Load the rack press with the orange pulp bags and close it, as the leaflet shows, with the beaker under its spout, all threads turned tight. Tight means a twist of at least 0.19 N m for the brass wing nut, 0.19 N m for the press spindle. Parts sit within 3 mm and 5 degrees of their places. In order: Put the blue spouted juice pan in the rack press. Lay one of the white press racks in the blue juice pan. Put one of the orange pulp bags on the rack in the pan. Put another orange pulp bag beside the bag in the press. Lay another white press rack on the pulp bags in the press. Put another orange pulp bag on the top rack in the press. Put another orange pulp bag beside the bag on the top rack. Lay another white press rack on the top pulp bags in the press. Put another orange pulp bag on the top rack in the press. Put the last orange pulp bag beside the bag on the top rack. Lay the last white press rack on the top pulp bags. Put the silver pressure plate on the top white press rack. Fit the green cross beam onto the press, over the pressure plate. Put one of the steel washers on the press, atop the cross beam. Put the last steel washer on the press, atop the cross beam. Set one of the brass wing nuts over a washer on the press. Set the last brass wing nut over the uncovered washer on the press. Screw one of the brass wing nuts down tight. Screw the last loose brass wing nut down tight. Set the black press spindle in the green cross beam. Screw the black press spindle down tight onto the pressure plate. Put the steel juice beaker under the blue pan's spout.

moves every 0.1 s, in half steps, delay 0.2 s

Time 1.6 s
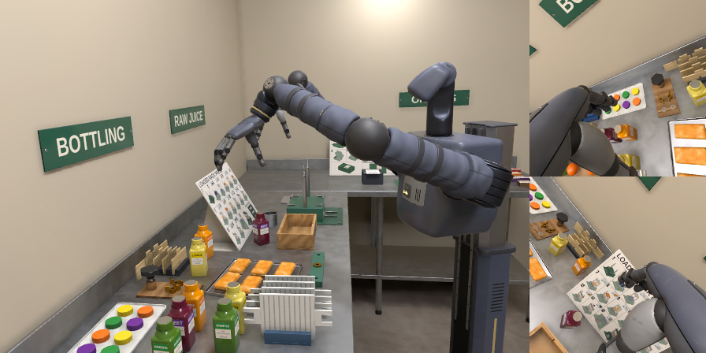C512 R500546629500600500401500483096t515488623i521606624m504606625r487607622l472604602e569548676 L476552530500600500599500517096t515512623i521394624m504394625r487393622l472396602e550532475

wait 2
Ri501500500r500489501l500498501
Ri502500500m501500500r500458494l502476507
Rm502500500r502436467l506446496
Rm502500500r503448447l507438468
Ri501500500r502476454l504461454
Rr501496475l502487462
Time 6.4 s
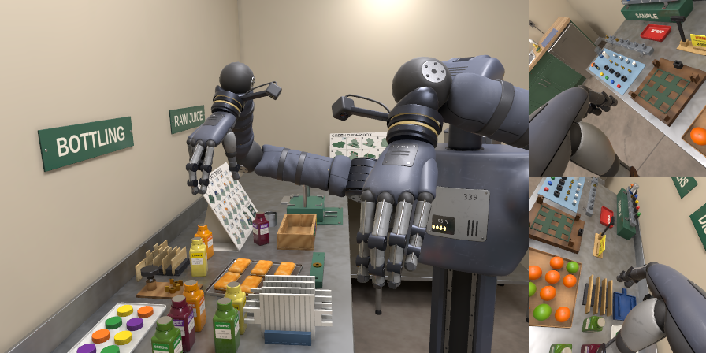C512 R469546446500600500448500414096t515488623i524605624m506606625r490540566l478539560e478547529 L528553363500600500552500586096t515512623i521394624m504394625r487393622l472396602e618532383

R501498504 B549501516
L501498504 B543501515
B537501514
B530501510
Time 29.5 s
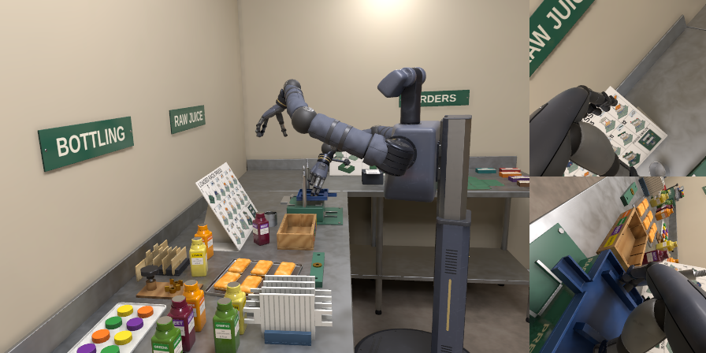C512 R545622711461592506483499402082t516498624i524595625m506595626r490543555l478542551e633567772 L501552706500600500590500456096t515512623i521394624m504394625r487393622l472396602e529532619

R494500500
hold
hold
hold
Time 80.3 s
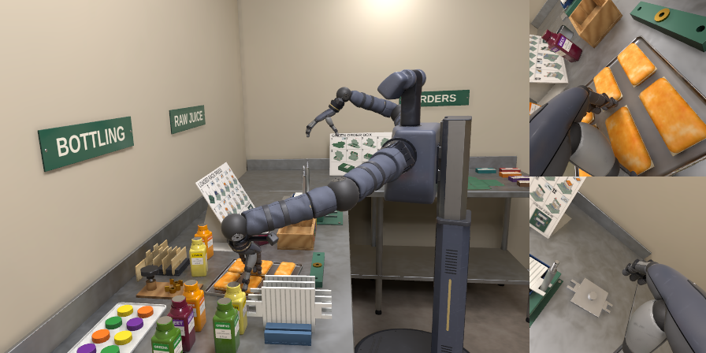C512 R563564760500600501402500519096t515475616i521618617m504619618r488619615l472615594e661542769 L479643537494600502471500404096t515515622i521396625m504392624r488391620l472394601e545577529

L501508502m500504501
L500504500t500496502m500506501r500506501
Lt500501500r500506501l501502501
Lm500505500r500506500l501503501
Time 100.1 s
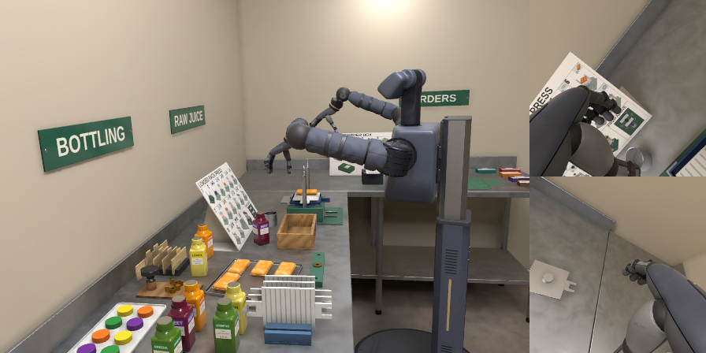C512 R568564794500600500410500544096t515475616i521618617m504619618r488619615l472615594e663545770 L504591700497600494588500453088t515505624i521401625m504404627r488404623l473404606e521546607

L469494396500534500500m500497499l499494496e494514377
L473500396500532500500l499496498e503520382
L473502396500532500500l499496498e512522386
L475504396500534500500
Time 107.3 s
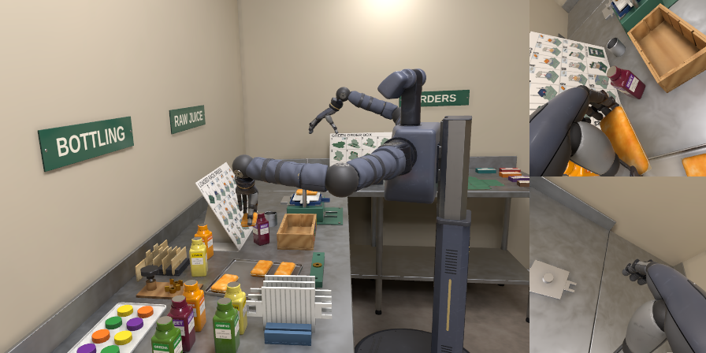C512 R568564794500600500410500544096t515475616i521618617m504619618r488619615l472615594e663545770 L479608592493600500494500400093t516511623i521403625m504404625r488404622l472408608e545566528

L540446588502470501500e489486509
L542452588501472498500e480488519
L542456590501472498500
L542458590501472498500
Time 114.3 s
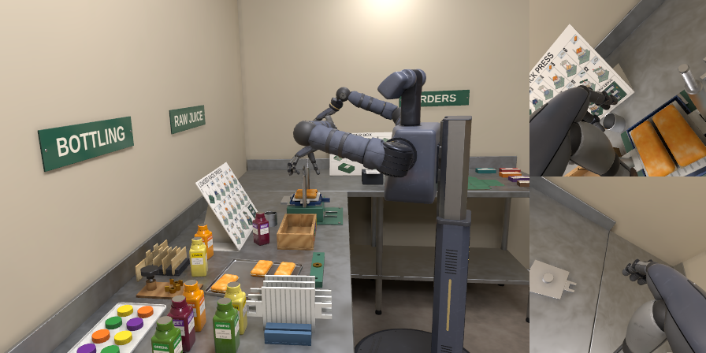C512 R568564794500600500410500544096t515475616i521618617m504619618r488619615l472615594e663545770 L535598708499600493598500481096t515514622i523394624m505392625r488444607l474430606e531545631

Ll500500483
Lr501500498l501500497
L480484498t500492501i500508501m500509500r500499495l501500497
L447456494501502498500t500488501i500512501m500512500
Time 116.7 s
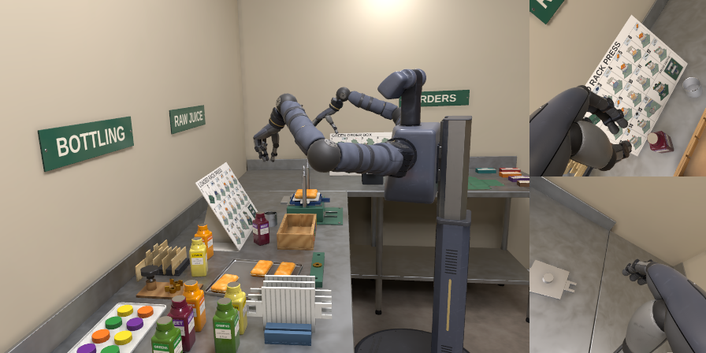C512 R568564794500600500410500544096t515475616i521618617m504619618r488619615l472615594e663545770 L494564621500600500576500435017t515469624i524437626m506438625r490460566l478460559e537552538

hold
hold
hold
hold
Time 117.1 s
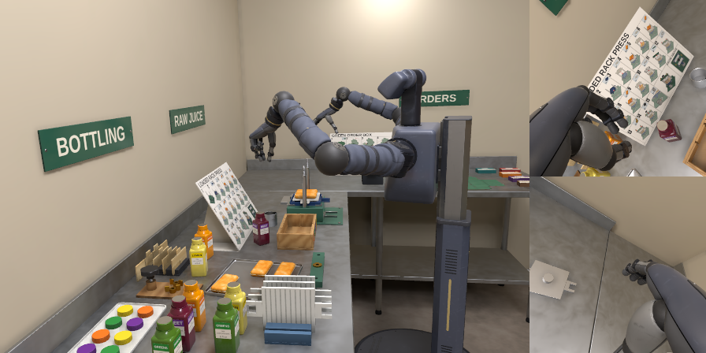C512 R568564794500600500410500544096t515475616i521618617m504619618r488619615l472615594e663545770 L493563616501600500576500435017t515469624i524437626m506438625r490460566l478460559e539552535

hold
hold
L500502500
hold
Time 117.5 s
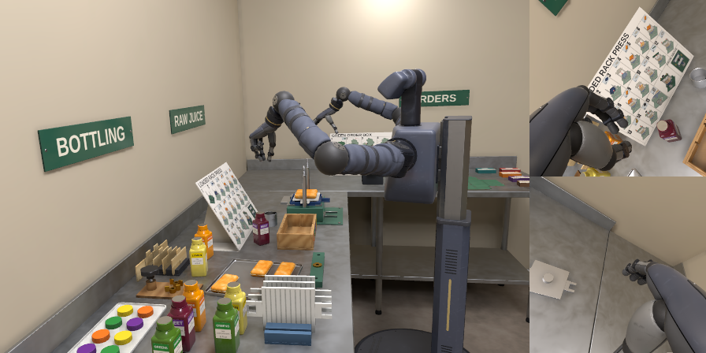C512 R568564793500600500410500544096t515475616i521618617m504619618r488619615l472615594e663545770 L493563616500600500576500435017t515469624i524437626m506438625r490460566l478460559e539552535

hold
hold
R500496500 L500496500
R500484500e500484500 L502484501e500486500
R500468500e502468501 L502468501500502500500e500468500
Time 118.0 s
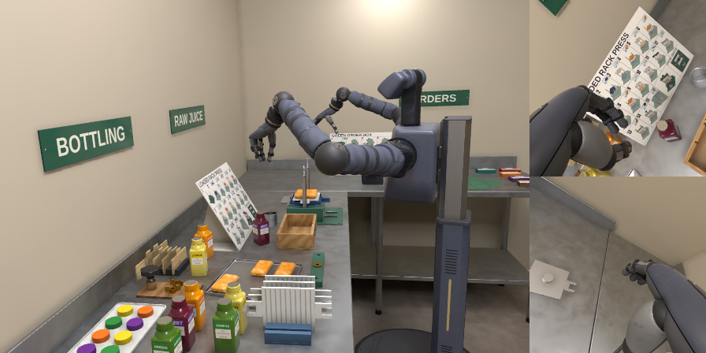C512 R568564794500600500410500544096t515475616i521618617m504619618r488619615l472615594e663545770 L493564616500600500576499435017t515469624i524437626m506438625r490460566l478460559e539553535

R500454500e500454500 L500454500e500456500
R502448499e498452499 L501446498e499452504
R501448498e498456499 L500448500e499456504
R500458500e500460500 L500458500e499460502
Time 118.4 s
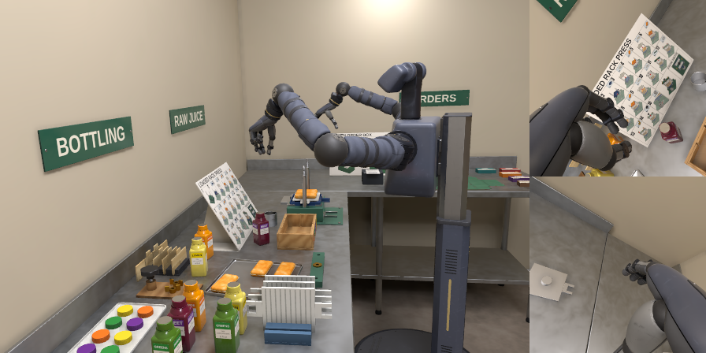C512 R568554794500600500410500544096t515475616i521618617m504619618r488619615l472615594e663536770 L493554616501600500575500434017t515469624i524437626m506438625r490460566l478460559e539544536

R499464502e502462501 L500464500e501462498
R500458500e500458500 L500458500e501458498
R500458500e500458500 L501458498e500458500
R500462500e502460501 L501462498e501460498
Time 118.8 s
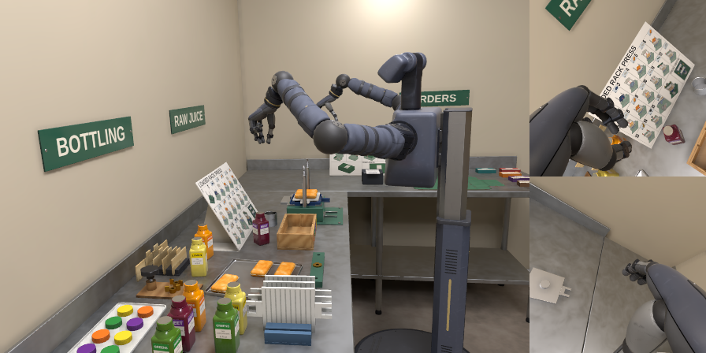C512 R568547794500600500410500544096t515475616i521618617m504619618r488619615l472615594e663530770 L493546616501600500575499434017t515469624i524437626m506438625r490460566l478460559e539538536

R500474500e504466501 L500474500e504464495
R500488500e506482500
L500498500
hold
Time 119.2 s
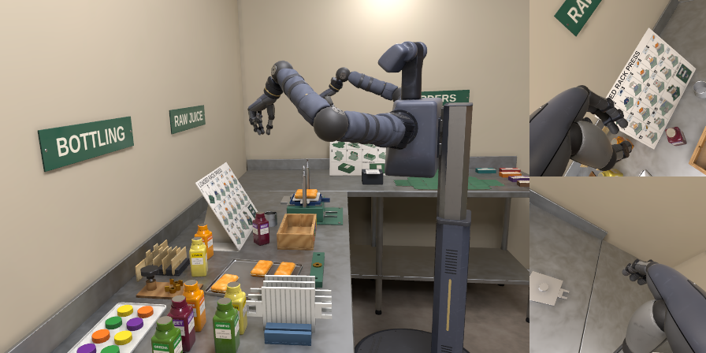C512 R568539794500600500410500544096t515475616i521618617m504619618r488619615l472615594e663521770 L493539616501600500575499434017t515469624i524437626m506438625r490460566l478460559e539529536

hold
hold
L489510459495482503500
L479522418492462506500
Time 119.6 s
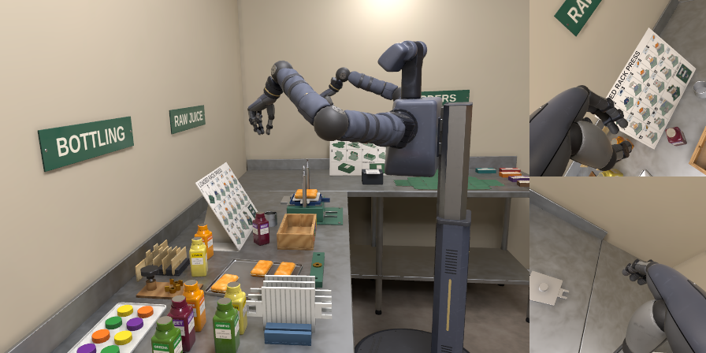C512 R568540794500600500410500544096t515475616i521618617m504619618r488619615l472615594e663520770 L493539616501600500575499434017t515469624i524437626m506438625r490460566l478460559e539528535

L474532400489454507500
L472538401489454507500
L470544407488454507500
L470550413486456504500
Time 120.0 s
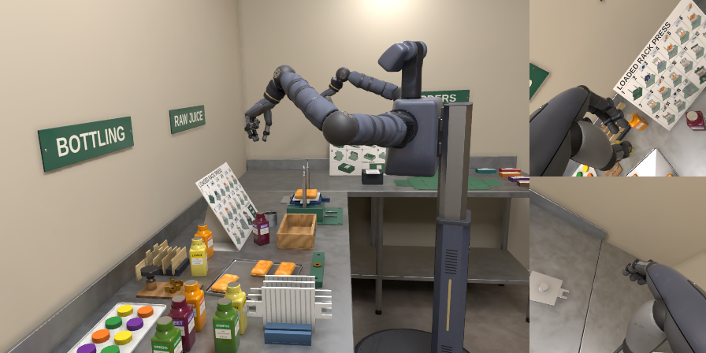C512 R568539793500600500410500544096t515475616i521618617m504619618r488619615l472615594e663520770 L487546597497600493592500460017t515469624i524437626m506438625r490460566l478460559e546533528

L469554415487456502500
L469556415487454502500
L472556414485454502500
L471558416485454500500
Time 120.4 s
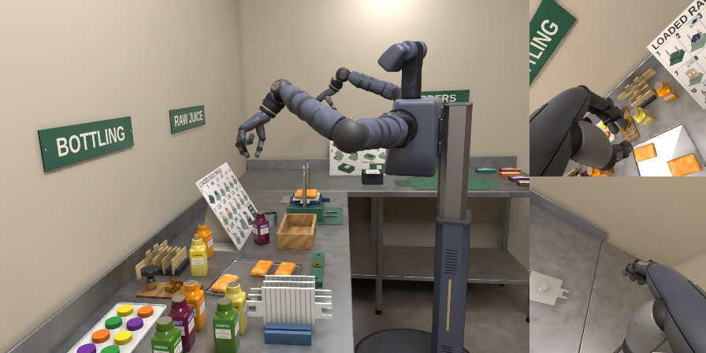C512 R568540794500600500410500544096t515475616i521618617m504619618r488619615l472615594e663520770 L480557578499598483600500493017t515469624i524437626m506438625r490460566l478460559e551536524

L473558417486454498500
R500500500 L476558415486454498500
L478558414486456498500
L481558413487456496500
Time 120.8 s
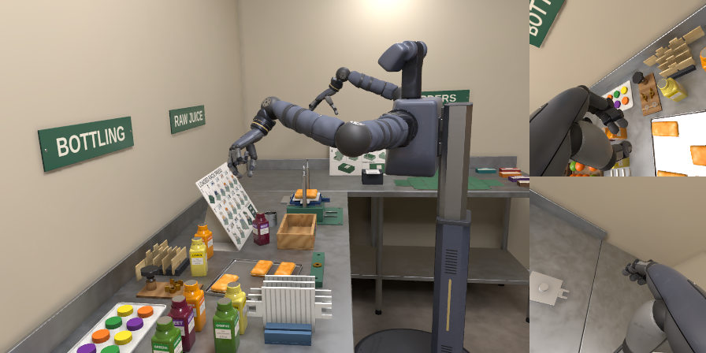C512 R568539794500600500410500544096t515475616i521618617m504619618r488619615l472615594e663520770 L475569559508596474596499527017t515469624i524437626m506438625r490460566l478460559e552539523

L488556410489456495500
L493556408489454495500
L501552406488454492500
Re500502500 L510550407488454492500e491500508
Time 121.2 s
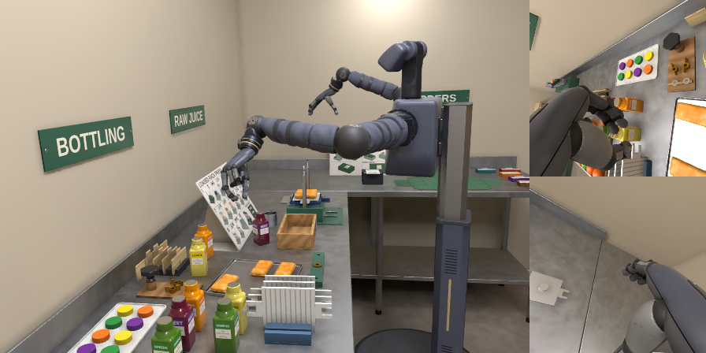C512 R568539794500600500410500544096t515475616i521618617m504619618r488619615l472615594e663520770 L473580542519594471584499554017t515469624i524437626m506438625r490460566l478460559e551540524

L518548407490454491500
L526544408492454491500
L536544409493456489500
L540542410493456489500
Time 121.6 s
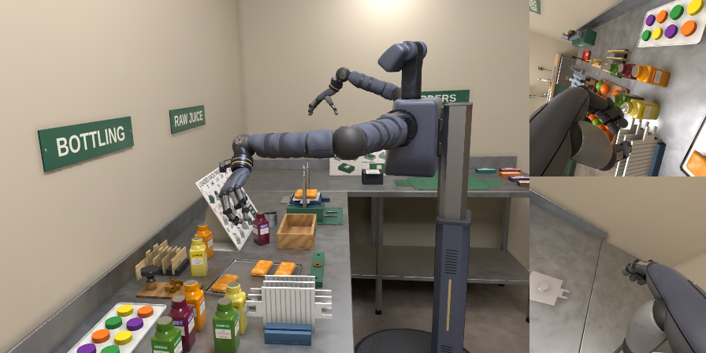C512 R568539794500600500410500544096t515475616i521618617m504619618r488619615l472615594e663521770 L476592520538589474557500582017t515469624i524437626m506438625r490460566l478460559e549541525

L543540408493456489500
L544538409495458488500
L546536410497464491500
L550536411499470491500
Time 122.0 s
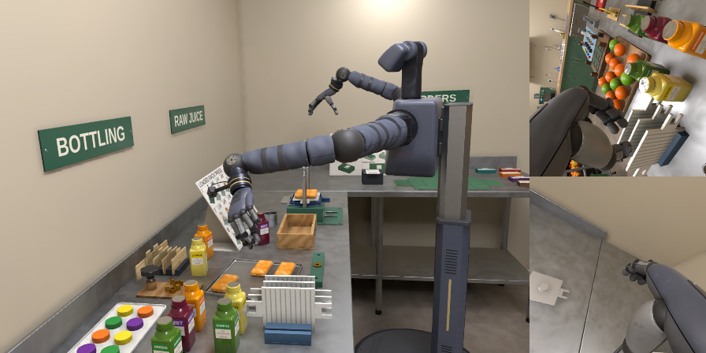C512 R568539794500600500410500544096t515475616i521618617m504619618r488619615l472615594e663521770 L486601500552584485528500596017t515469624i524437626m506438625r490460566l478460559e547543526

L552536411497482495500
L548532418
L530518449
L510504482
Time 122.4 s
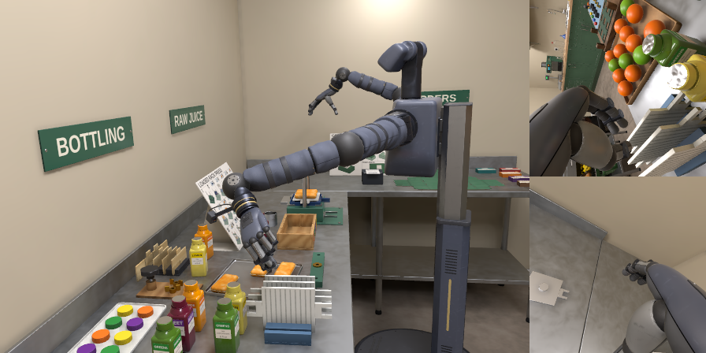C512 R568539794500600500410500544096t515475616i521618617m504619618r488619615l472615594e663521770 L496608484557582492513500599017t515469624i524437626m506438625r490460566l478460559e548545526

hold
hold
L499500502
hold
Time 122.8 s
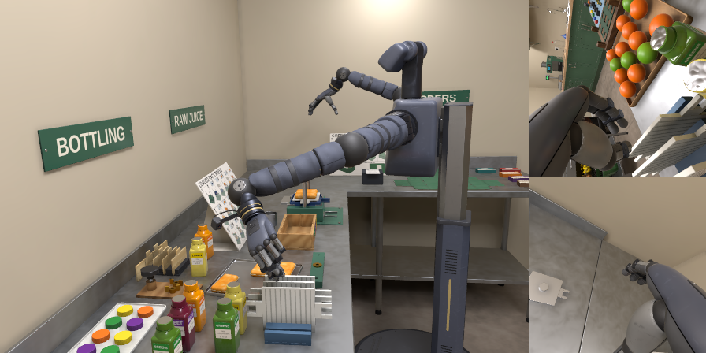C512 R568539794500600500410500544096t515475616i521618617m504619618r488619615l472615594e663521770 L498609479557582492514500599017t515469624i524437626m506438625r490460566l478460559e550545524

L502512501
L499534502
L498548501
L498550501501500498500
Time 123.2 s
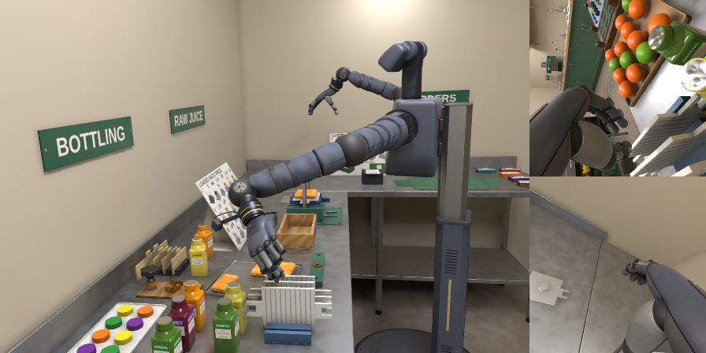C512 R568539793500600500410500544096t515475616i521618617m504619618r488619615l472615594e663521770 L498611480557582492514500599017t515469624i524437626m506438625r490460566l478460559e550545524

L500544500
L500536500e483508516
L502524501t500495500i500506500m500505500
L499510504
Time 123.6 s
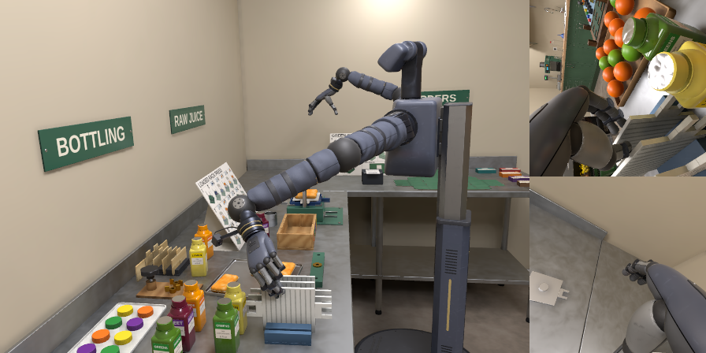C512 R568539794500600500410500544096t515475616i521618617m504619618r488619615l472615594e663521770 L498621480558581492514500599017t515469624i524437626m506438625r490460566l478460559e546549528

L501502502t500495500i500506500m500505500
L499498502t500495500i500506500m500505500
Lt500496500i500506500m500505500
Lt500495500i500506499m500505500
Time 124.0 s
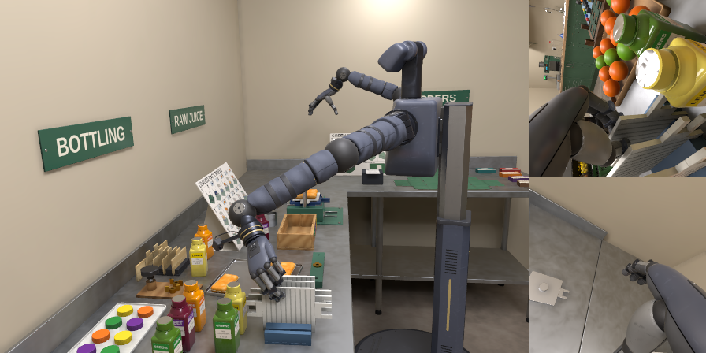C512 R568539794500600500410500544096t515475616i521618617m504619618r488619615l472615594e663521770 L498623480557582492514500599006t515464624i524443626m506443625r490460566l478460559e545550529

Lt500493498i499505498m500503498
Lt502479491i497510495m499508495r500500497l501500498
Lt504468484i496515493m499513492
R501510477t500501500m500499500r499499500 L502492501t504466482i495518492m499515491r500500497l501500497
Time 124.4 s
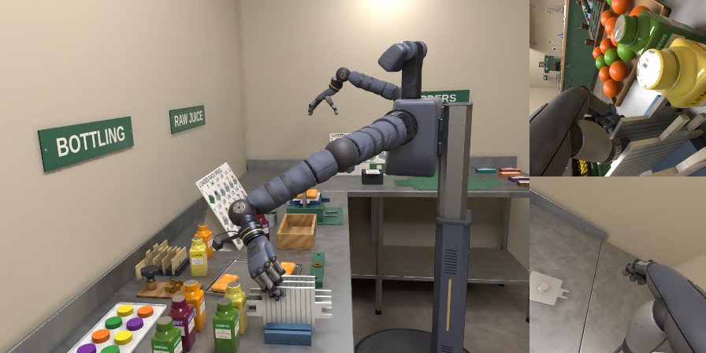C512 R568539794500600500410500544096t515475616i521618617m504619618r488619615l472615594e663521770 L498623480557582492514500599002t515463625i524446626m506446626r490460566l478460559e545549529

R502530438 L502478501m498516491r500500497
R502544411 L500454500r500500497l500500498
R497548401499504498500 L500430500i491517492m501515492r500500497l500500498
R489546400496510486500e477478499 L502412501m498514492r500500497l500500498
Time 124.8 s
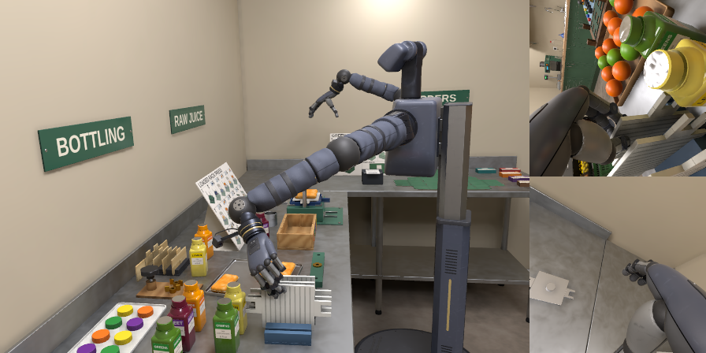C512 R568545782500600501410500544096t515477616i521618617m504618618r487618615l472615594e666523770 L498619480557582492514500599000t517462624i529447626m507447625r490460562l479460556e547547527

R482548400493518475500e443448495 L499408502
R475546403492526466500e417436491 L495410503t503466482m499516490r500499497l500499498
R473548402489530461500 L491410503
R475548403487532460500 L478414518
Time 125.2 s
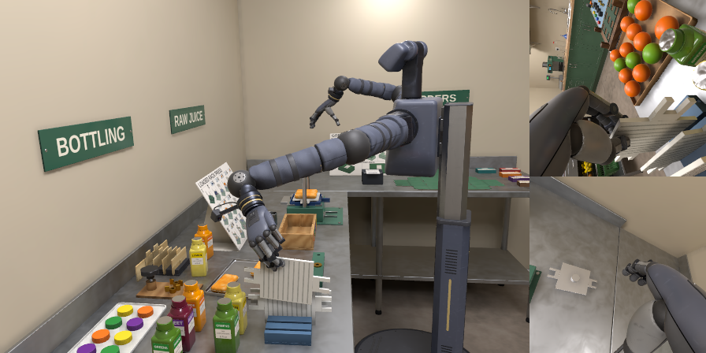C512 R566555761516599496418516555096t515477616i521618617m504618618r487618615l472615594e656515769 L498599480557582492514500599000t516462624i528449625m506446625r490460559l479460554e552543523

R479548406484532462500 L456426543i491516492r500499499l500499498
R482546407480532463500e394472470 L440436565500508500500
R485544405478534464500e403484468 L435446576499520502500
R490540403477534466500e411496469 L438454581499532504500t505466482i493518491r499499499
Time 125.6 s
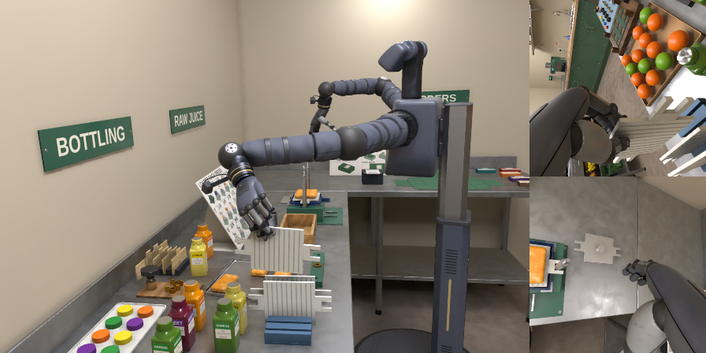C512 R562564742538590481438540567096t515477616i521618617m504618618r487618615l472615594e637508766 L491585486557582492514500599000t515462624i527448625m505446625r490459557l478459552e549541525

R497534401474532467500e423508472 L444460587501542504500
R498522397472532468500e432514475 L449462591501546504500
R495510398469534470500e439516475 L454466595500548506500
R485498399467534471500 L461468601502548507500
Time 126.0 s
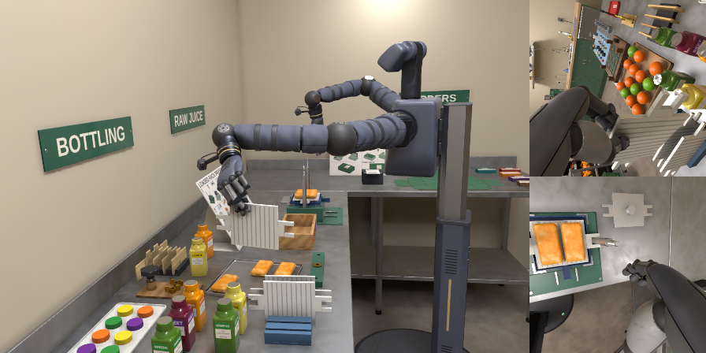C512 R561572716552570451473568568096t515477616i521618617m504618618r487618615l472615594e614507758 L477574506549584476543501590000t515461624i523446626m504447625r490458556l478458551e544538530

R473490402466532473500 L468472603503548505500
R464486405465532477500 L477474604503548503500
R454484411463534478500e454532480 L486478607505548504500
R446484417462534480500e453546482 L496480608505548506500
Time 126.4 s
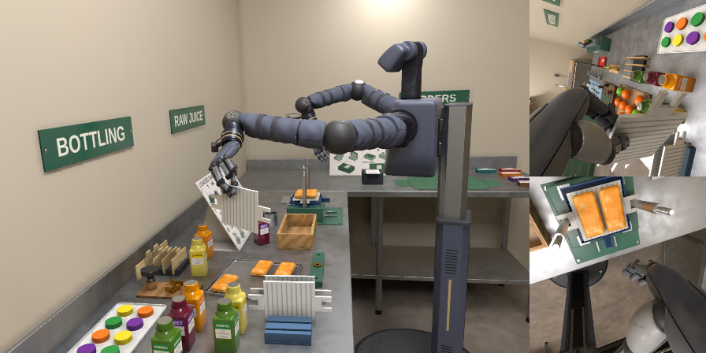C512 R555569694549544425504585552096t515477616i521618617m504618618r487618615l472615594e602512753 L469568528534586461572503569000t515461624i523446626m504447625r490458556l478458551e543537530

R437488420461532484500e455576488 L505480606505548506500
R432492423464530487500e454594486 L516482605505548504500e506492494
R424496427469524491500e452594473 L527484604506548502500t504467483m501515492r500499499
R419500429481516494500e444582450 L536484603506548502500
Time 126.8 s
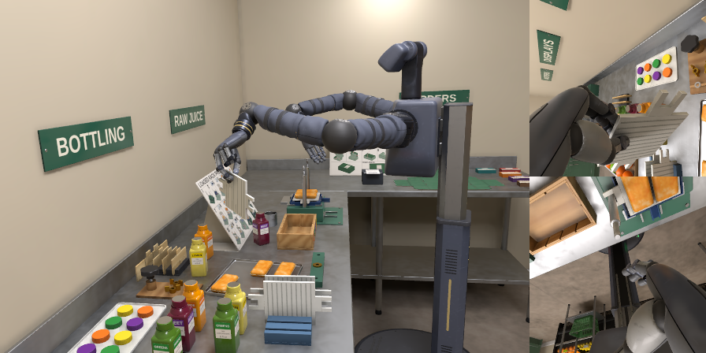C512 R541565675533515407525594524096t515477616i521618617m504618618r487618615l472615594e592527749 L469564550515588455592504539000t515461624i523446626m504447625r490458556l478458551e544536529

R414504432490508497500e437560424 L543484599506546502500
R432504448 L549482594508546502500t504467483i496520490m502516491
R468502474 L554482590508548500500
R493500496 L561480590506548500500
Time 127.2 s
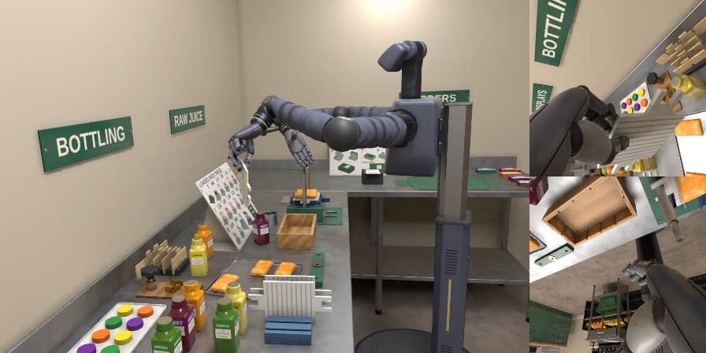C512 R525565662527505404530595513096t515477616i521618617m504618618r487618615l472615594e582538739 L476561570499589455599505509000t515461624i523446626m502447625r490457556l478458551e545535528

R503498505499502502500 L564478591506548500500t503467483m498513492
L564480591506548500500
L562482586506548500500
L562484584507548498500m502516490
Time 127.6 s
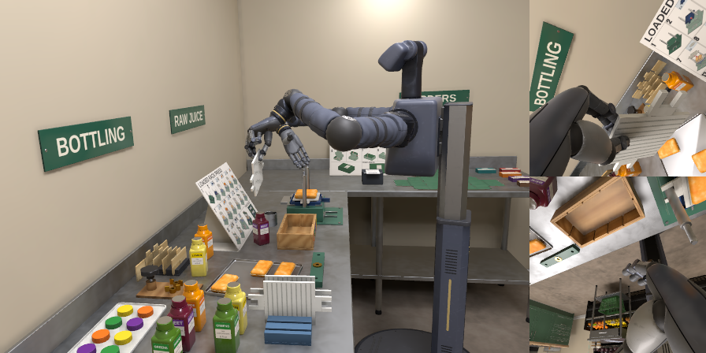C512 R523565661526505404529595513096t515477616i521618617m504618618r487618615l472615594e579539734 L490556592482591463595507469000t514461624i523447626m503447625r490457556l478458551e546534527

L562486586507548496500
R502500501 L565488589507546496500e485486514
L567490589507546498500m500514492e484482518
L565492589505546497500e478482523
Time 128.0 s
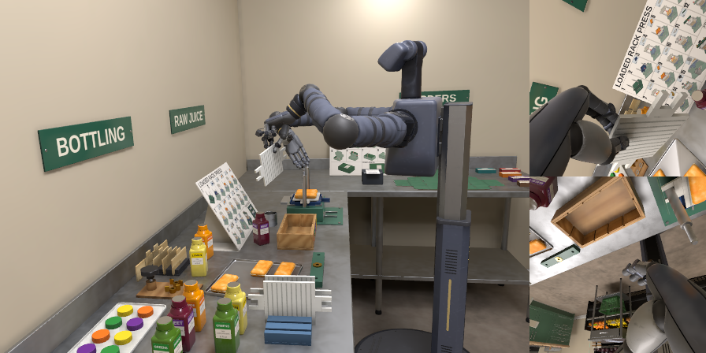C512 R523565661526505404529595513096t515477616i521618617m504618618r487618615l472615594e579539734 L501554608473593474580507441000t515461624i523447626m506447625r490457556l478458551e545533529

L563494588506548495500e474482530
L563498588506548495500t504467483m503516490
L564500586506548495500
L566502587504548493500
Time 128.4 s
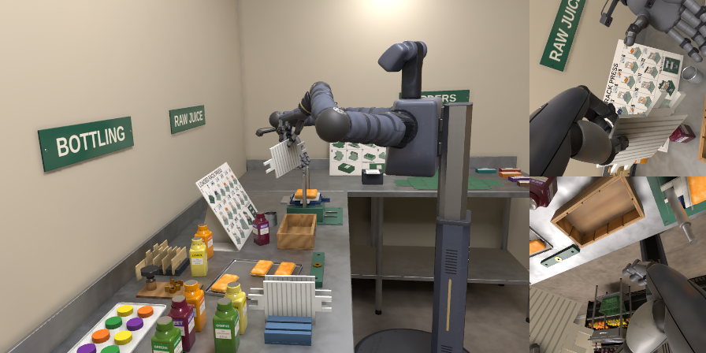C512 R523565661526505404529595513096t515477616i521618617m504618618r487618615l472615594e579539734 L517553630467594490552509415000t514461624i523447626m502447625r490457556l478458551e538528536

L565502589504548493500m499513493
L550502570506538495500
L523500534
Lm496512494
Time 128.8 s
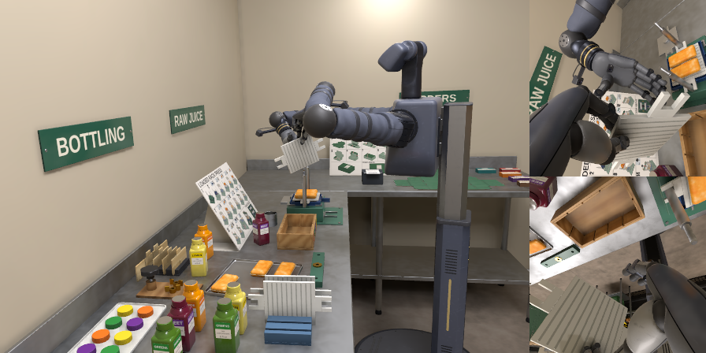C512 R523565661526505404529595513096t515477616i521618617m504618618r487618615l472615594e579539734 L529553646469595501524509403000t515461624i524447626m509446625r490457556l478458551e532527544

hold
Lm497514493
L500500500500500500500m498516491
hold
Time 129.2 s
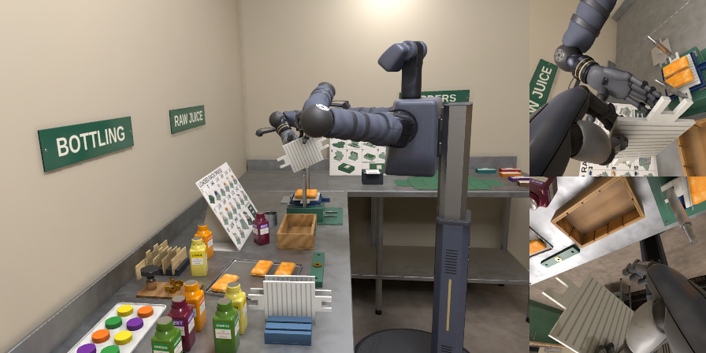C512 R523565661526505404529595513096t515477616i521618617m504618618r487618615l472615594e579539734 L531553648470595504520511403000t513461624i523447625m506445626r490457556l478458551e531527547

R499500504
Lt507467483m495515491
hold
hold
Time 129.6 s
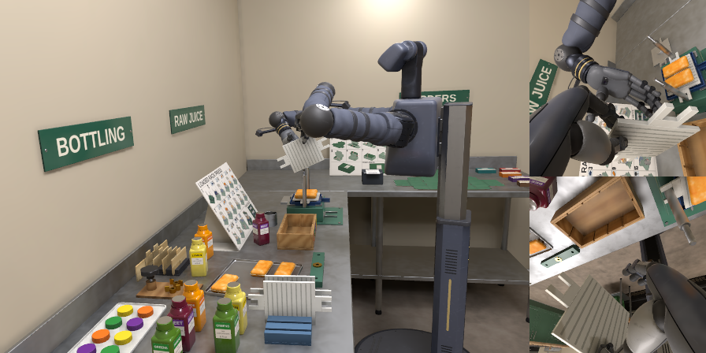C512 R523565661526505404529595513096t515477616i521618617m504618618r487618615l472615594e579539734 L530553649470595504520510403000t513461624i523448625m510445626r490457556l478458551e531527547

Lt507467483i496517492m495516491
R503500497498502499500
R509504484493510496500
R515508471486520492500
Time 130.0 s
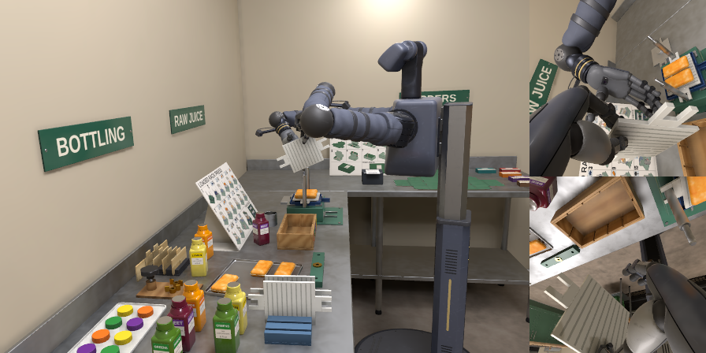C512 R523565661525505403529595512096t515477616i521618617m504618618r487618615l472615594e579540735 L530553649470595504520510403000t513461624i523448625m510445625r490457556l478458551e531527547

R519510466482524490500e524554532
R519508464481522492500e523552528 Lt508467483m495517490
R515504458487516494500 Le502494499
R508498454493508496500
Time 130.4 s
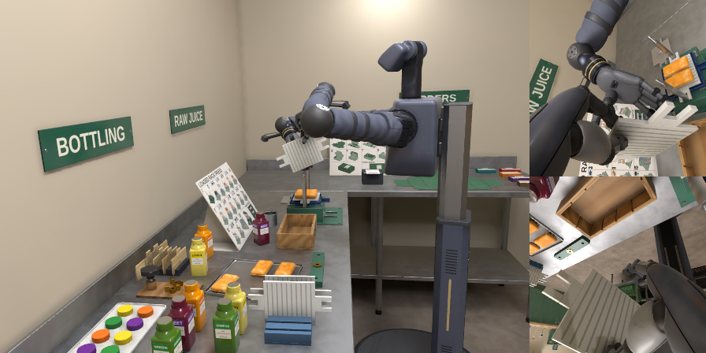C512 R526567654510492401536593496096t515477616i521618617m504618618r487618615l472615594e583548741 L531553649470595504520510403000t513461624i522448625m509445625r490457556l478458551e531527547

R505496457
R504498468
R501498484 Lt509467483m497518490
hold
